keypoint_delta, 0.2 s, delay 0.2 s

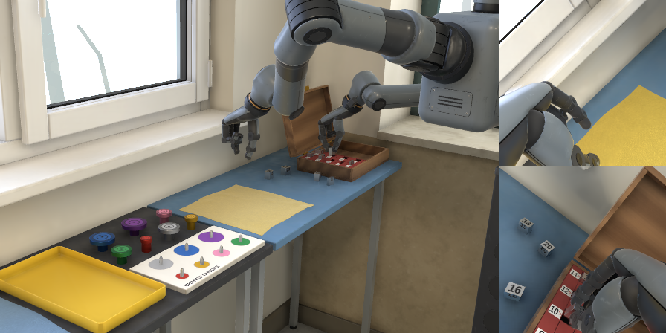R 266 533 1911, 3 100 -9, -84 8 54, 4, tips 16 33 123, 24 53 125, 6 54 124, -13 42 57. L -8 458 1579, -1 100 1, 74 1 -67, 19, tips 16 -22 124, 26 -71 125, 6 -44 75, -13 -40 67. Base. Camera 618, 1 30 95, 100 -3 0

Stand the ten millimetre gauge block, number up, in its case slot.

R503508503499500502506500497t503525490i499485493m500488494r500499500 L499501500497499503504499497t500500500i500500500m500500500r500500500 B500500500
